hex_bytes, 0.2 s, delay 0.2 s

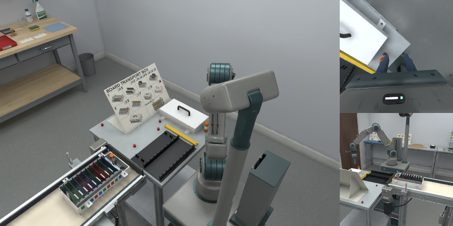R 271 983 1149, -1 100 0, 100 1 7, 42. Base. Camera 1090, 0 65 76, 100 1 0

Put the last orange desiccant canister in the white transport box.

76D6F381C8057F95989E0800800800
